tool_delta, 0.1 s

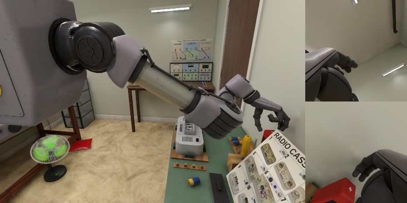R 476 347 556, 8 94 -33, 96 -16 -21, 58, tips 15 10 124, 24 83 125, 5 83 125, -11 40 66, -27 38 59. L -546 209 734, 33 16 93, 1 98 -18, 96, tips 15 12 123, 26 -105 124, 5 -106 125, -16 -106 122, -40 -102 103. Base. Camera 590, -1 35 94, 100 4 0

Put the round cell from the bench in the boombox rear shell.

R496477488500500500499t500500500i500500500m500501500r500500500l500501499 L500500500i500500500m500500500 B500500500
